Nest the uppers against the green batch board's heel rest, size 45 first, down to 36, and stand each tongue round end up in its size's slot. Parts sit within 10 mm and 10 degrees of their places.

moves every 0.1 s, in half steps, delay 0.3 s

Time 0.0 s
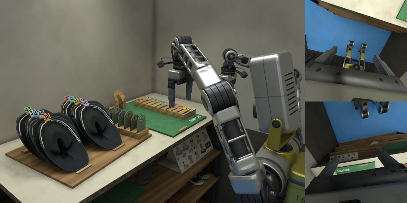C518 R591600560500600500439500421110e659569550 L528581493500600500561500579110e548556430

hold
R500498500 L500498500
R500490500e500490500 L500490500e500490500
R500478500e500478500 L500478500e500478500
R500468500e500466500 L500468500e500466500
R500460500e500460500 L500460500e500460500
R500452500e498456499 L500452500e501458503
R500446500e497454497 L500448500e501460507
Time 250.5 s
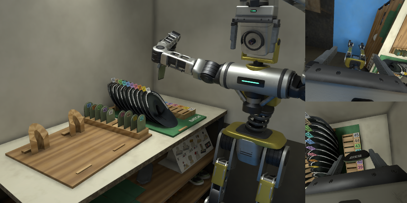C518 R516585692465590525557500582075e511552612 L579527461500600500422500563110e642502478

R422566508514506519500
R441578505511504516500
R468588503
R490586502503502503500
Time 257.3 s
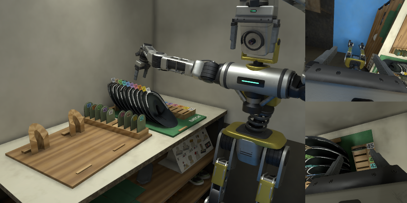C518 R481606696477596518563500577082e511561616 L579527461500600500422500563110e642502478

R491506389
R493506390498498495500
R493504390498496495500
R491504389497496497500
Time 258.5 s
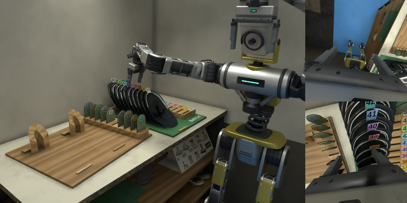C518 R475599630480597514558500582090e506553551 L579527461500600500422500563110e642502478

R490542402
R492550407499496497500
R493554412
R494554428498498499500
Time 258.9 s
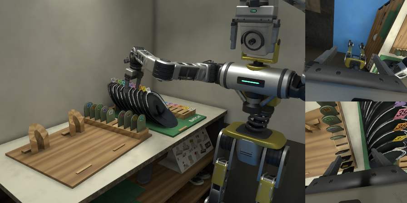C518 R473603604481597513556500583090e514559533 L579527461500600500422500563110e642502478

R496548450
R498538471498498499500
R498526484
R499514493
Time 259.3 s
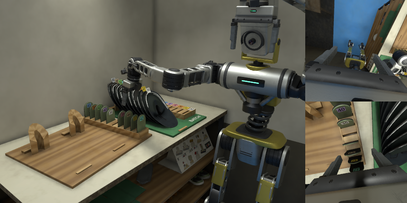C518 R471614586482598512555500584090e524566521 L579527461500600500422500563110e642502478

hold
R500500500
hold
hold
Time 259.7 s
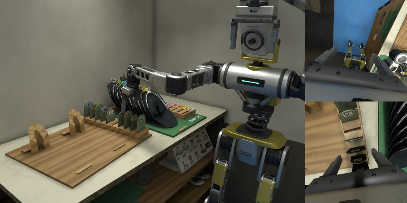C518 R471620582483598511554500584090e526569519 L579527461500600500423500563110e642502478

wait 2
R497522503
R494546504
R494552504
R494544504500502500500
R497532501
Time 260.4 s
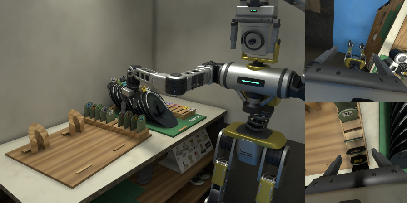C518 R471622582482598511554500584090e526570520 L579527461500600500422500563110e642502478

R497520501
R500510500
hold
R500500500
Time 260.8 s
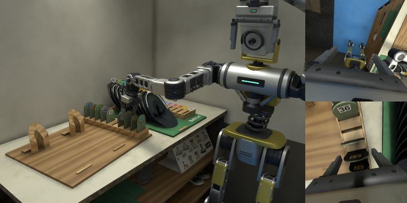C518 R470632582483598511555500584090e525575521 L579527461500600500422500563110e642502478

R500498500500500500460
R500498500500500500460
R500500500500500500460
R500500500500500500490
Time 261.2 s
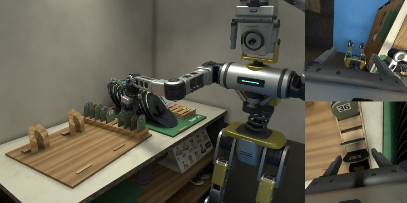C518 R469633583483598511555500584089e525576521 L579527461500600500422500563110e642502478

R500496500500500500490
R500476500500500500490
R500454500
R500430504
R503412512502500501500
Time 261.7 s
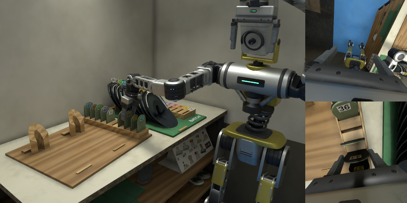C518 R469632583483598511555500584074e525576521 L579527461500600500422500563110e642502478

R507406529503500503500
R511408546503502503500
R514412558503502503500
R515416565504502506500
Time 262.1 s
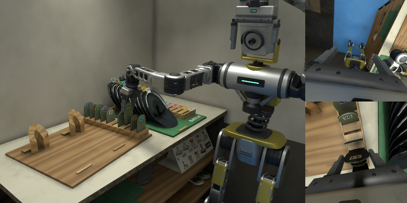C518 R470618584482598512555500584074e524568521 L579527461500600500422500563110e642502478

R516416568506502507500
R517418566506502507500
R516424573506502507500
R520434580506502507500
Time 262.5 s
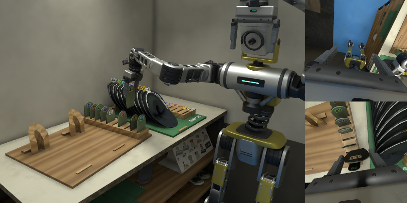C518 R472601593479597514555500583074e520558526 L579527461500600500422500563110e642502478

R522452590507502509500
R523472597509504510500
R525488603509504510500
R526496605509504510500
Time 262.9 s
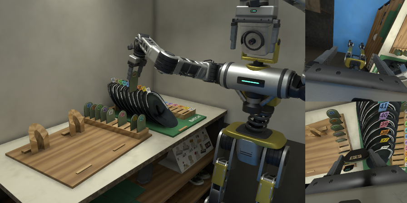C518 R476583611474595518557500582074e515548536 L579527461500600500422500563110e642502478

R527500608509504510500
R525500607509504510500
R526500605509502510500
R526500605509502510500
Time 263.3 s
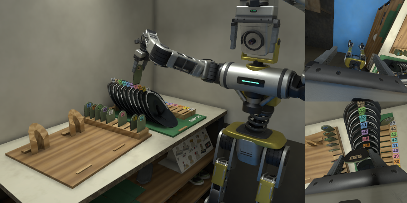C518 R482579633467591524559500581074e510542550 L579527461500600500422500563110e642502478

R526502605509504510500
R527506603509504510500
R526516601509504510500
R523532593507504509500
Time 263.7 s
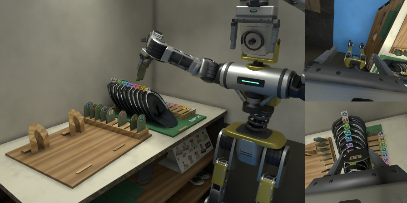C518 R487579653462588529560499580074e506538568 L579527461500600500422500563110e642502478

R517562571505502509500
R513586549504502506500
R507598534505502504500
R507602525
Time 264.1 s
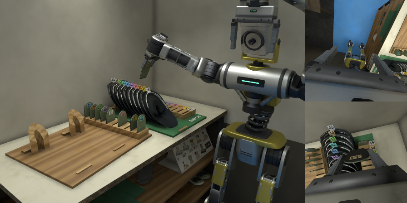C518 R493583678456583535562500578074e506539587 L579527461500600500422500563110e642502478

R504602515
R503598508
R501580503
R500560500
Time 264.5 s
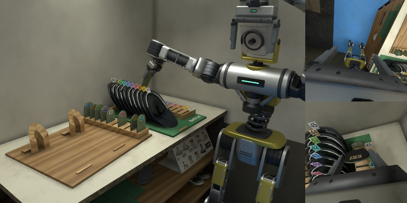C518 R494600686454580538563500578074e506544596 L579527461500600500422500563110e642502478

R501540498
R501524498
R500510500
hold
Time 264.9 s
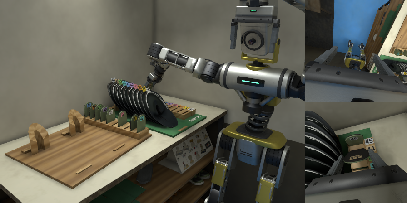C518 R495620688454580538563500578074e507548602 L579527461500600500422500563110e642502478

R500500500
hold
hold
hold
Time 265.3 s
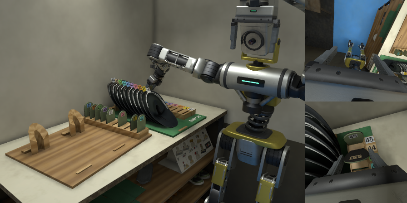C518 R495624687454580538563500578074e507549603 L579527461500600500422500563110e642502478

hold
R500502500501500503500
R501506498
R503510499
R503510497
R504508495
R502506494499500497500
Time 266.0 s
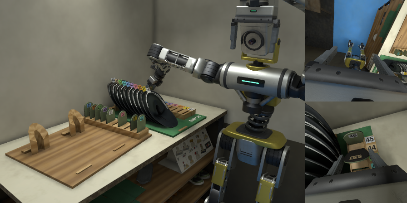C518 R495624687453580538563500578074e507549603 L579527461500600500422500563110e642502478

R497502501494500493500
R494500504491500490500
R494502504491500490500
R493502506491500490500
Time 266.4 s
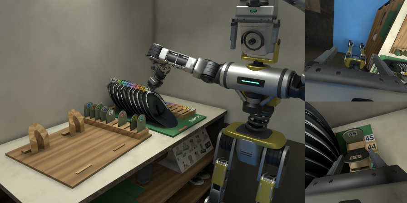C518 R496626687454580538563500577074e507549603 L579527461500600500422500563110e642502478

R493502506491500490500
R495502507491500490500
R494502504493500491500
R494502504493500491500
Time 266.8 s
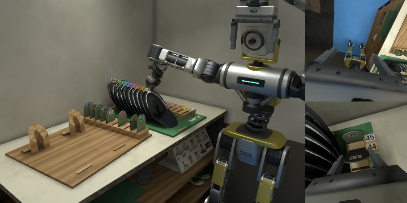C518 R494626688459585533563500577074e507550604 L579527461500600500422500563110e642502478

R494502504493500491500
R496502505493500491500
R495504507492500492500
R494506508491500492500
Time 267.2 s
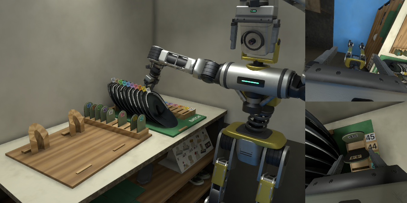C518 R493626689466590528563500577074e507552605 L579527461500600500422500563110e642502478

R493504506491500490500
R494506504495500491500
R494508504494500493500
R494508504494500493500
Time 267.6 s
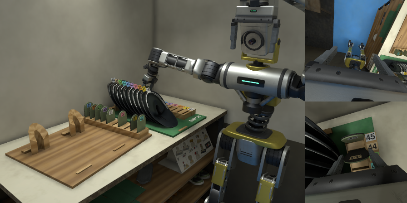C518 R491627690472593522563500577074e508555608 L579527461500600500422500563110e642502478

R496508505494500493500
R497508503495500496500
R497510503495500496500
R497510501497500497500
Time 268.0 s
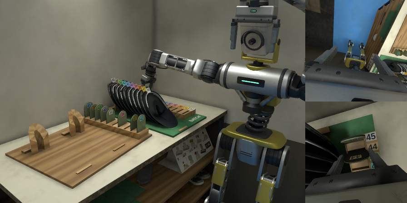C518 R490628691478596519563500577074e509557611 L579527461500600500422500563110e642502478

R498510504497500497500
R494510504496500494500
R497512503
R497510503497498497500
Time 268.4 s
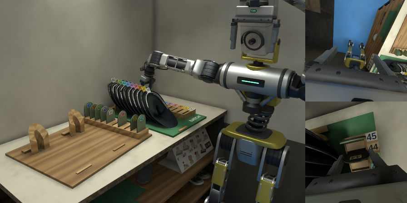C518 R490630692481597516564500577074e510559614 L579527461500600500422500563110e642502478

hold
hold
hold
R500498500500500500510
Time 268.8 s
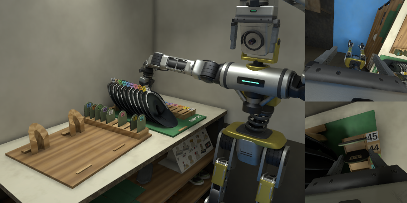C518 R489633692484598513563500578074e511562616 L579527461500600500422500563110e642502478

R500500500500500500507
hold
hold
R501498498
R501480498
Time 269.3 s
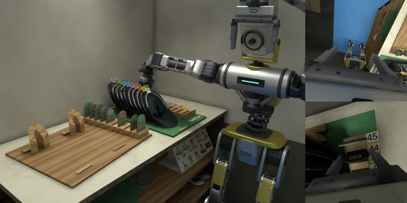C518 R489633693484598513563500578081e511562617 L579527461500600500422500563110e642502478

R498456499
R498432499
R499416497
R495404491
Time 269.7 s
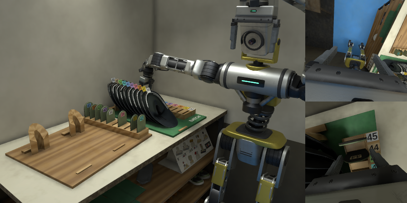C518 R489631692484598513563500578081e511561616 L579527461500600500422500563110e642502478

R487400484
R473410466
R458428447501498503508
R447456431
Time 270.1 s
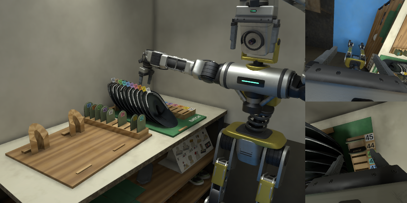C518 R488614692484598513563500578081e510558613 L579527461500600500422500563110e642502478

R439482419501496503500
R435496415502496501500
R435500415502496501500
R435502413
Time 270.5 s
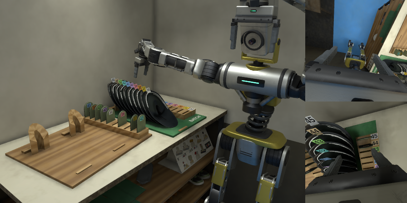C518 R482599683483598514563500578089e506553604 L579527461500600500422500563110e642502478

R435502413501498503500
R435500415501496503500
R436500416501496503500
R435500415501496503500
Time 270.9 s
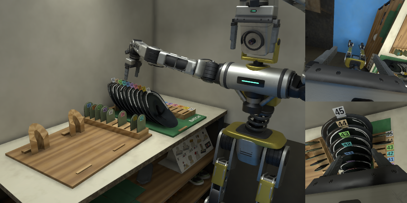C518 R466598663481597514560500580089e503550587 L579527461500600500422500563110e642502478

R435502413501496503500
R435510415501496503500
R436518417
R440534422501498503500
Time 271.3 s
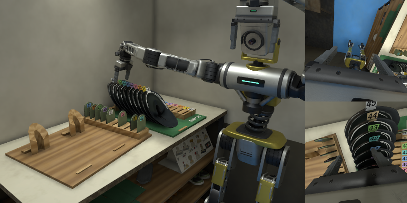C518 R453598644479597515558500581089e502551574 L579527461500600500422500563110e642502478

R443548425501496503500
R447558431501496503500
R453562438
R462558451501498503500
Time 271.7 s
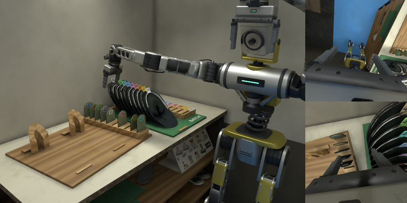C518 R439602626477596516557500582089e502555566 L579527461500600500422500563110e642502478

R475550467
R486536481
R493524491
R497512497
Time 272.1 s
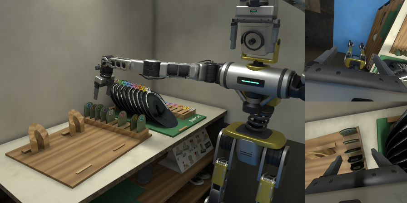C518 R430613614476596516555500583089e501563562 L579527461500600500422500563110e642502478

hold
hold
hold
hold
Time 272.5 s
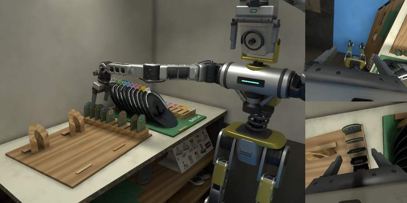C518 R427621610475596516555500584089e501566561 L579527461500600500422500563110e642502478

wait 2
R497522503
R491544505
R491552505
R492544503
R497532503
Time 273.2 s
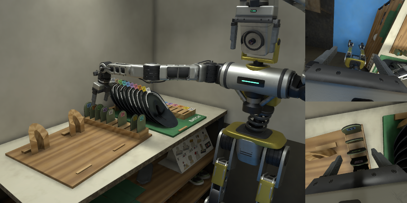C518 R427621610475595516555500584089e501567562 L579527461500600500422500563110e642502478

R497520501
hold
R500502500
R502500501500500500460
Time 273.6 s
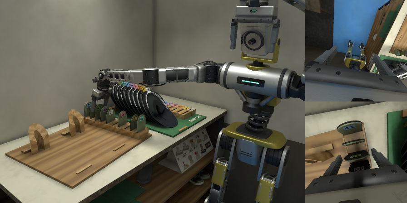C518 R425632611475596516555500584089e500572565 L579527461500600500422500563110e642502478

R500500500500498500460
R500500500500500500460
R500500500500500500490
R500496500500500500490
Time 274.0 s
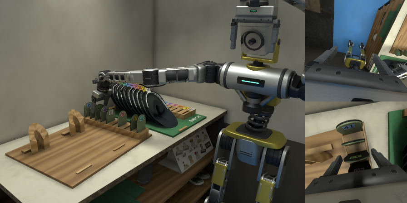C518 R425633611475596516555500584075e500573565 L579527461500600500422500563110e642502478

R500474500500500500490
R502448501
R505424504
R511408509502500501500
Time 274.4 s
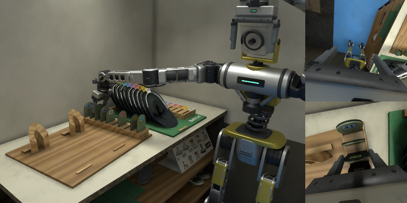C518 R425633611475596516554500584073e500572565 L579527461500600500422500563110e642502478

R527404523503500503500
R541406537505502504500e510454476
R550410546505502504500e510458482
R554412547504502506500
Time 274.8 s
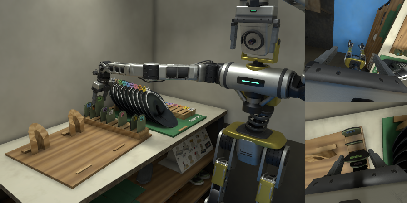C518 R426618612475595516554500584073e501564564 L579527461500600500422500563110e642502478

R554414547506502507500
R555416550506504507500
R559424554506504507500
R566436559506502507500
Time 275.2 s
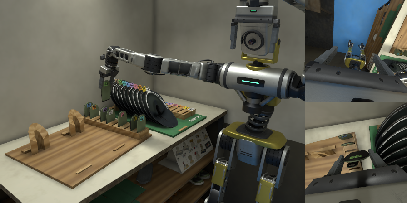C518 R436598621471594519555500583073e503554559 L579527461500600500422500563110e642502478

R573458567508502508500
R580480572509504510500
R584494573509504510500
R583498575509504510500
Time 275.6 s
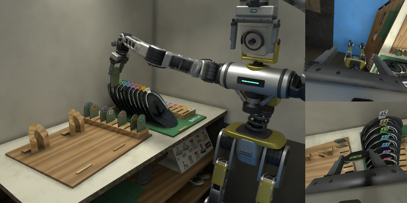C518 R449581633466591524557500582073e506545559 L579527461500600500422500563110e642502478

R583502575509504510500
R585502576509504510500e498488539
R585502574509504510500
R584504573509504510500
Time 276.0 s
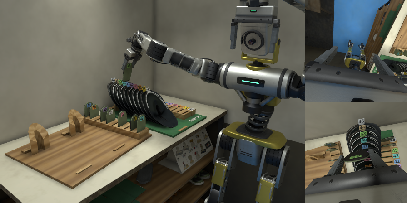C518 R467578648459586530559500581073e507540562 L579527461500600500422500563110e642502478

R581510575509504510500
R578522571509504510500
R565552557507502509500
R547582542504502506500
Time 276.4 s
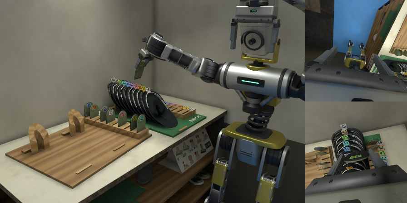C518 R485579665453581536561500579073e507537573 L579527461500600500422500563110e642502478

R531600529503502503500
R524606521
R516606513502502501500
R512604507502502501500
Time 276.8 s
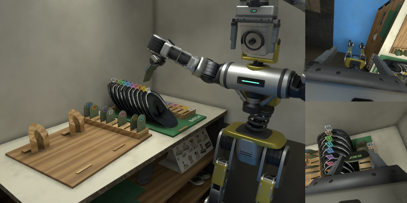C518 R499590677449576541562500578073e507537586 L579527461500600500422500563110e642502478

R507588503
R504568502
R500544500
R500526500
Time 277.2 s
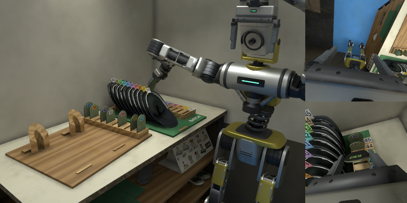C518 R503612681448574542563500577073e507543596 L579527461500600500422500563110e642502478

R498512499
hold
hold
hold
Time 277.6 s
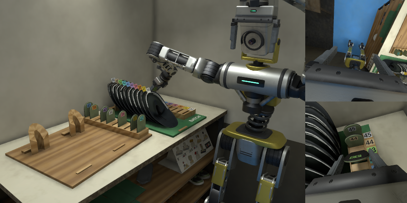C518 R503623681448574543563500577073e507547600 L579527461500600500422500563110e642502478

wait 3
R500502500
R503506499501500503500
R503510497
R506510496
R506508496
